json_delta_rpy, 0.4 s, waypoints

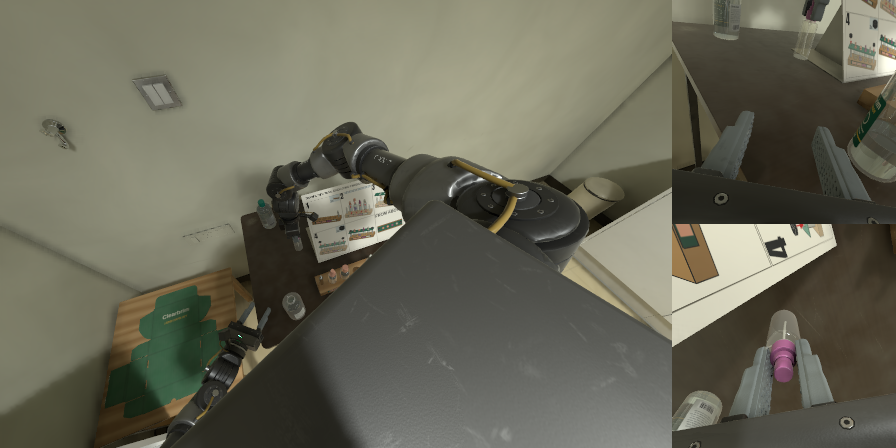R 556 -268 113, 0 0 -100, -84 54 0, 21. L 444 -8 49, 47 -86 -22, -88 -48 0, 53. Base. Head -44 54. Camera 103 -51 865, 42 -41 -81, -70 -72 0

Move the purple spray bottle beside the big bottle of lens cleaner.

{"right": {"position": {"x": -33.6, "y": 80.8, "z": 6.1}, "rotation": {"roll": 0.3, "pitch": 0.3, "yaw": -12.8}, "grip": 0.11}, "left": {"position": {"x": -0.1, "y": 0.2, "z": 0.1}}, "base": {"forward": -0.1, "left": 0.0, "turn_left": 0.0}, "head": {"pan": 0.1, "tilt": 0.0}}
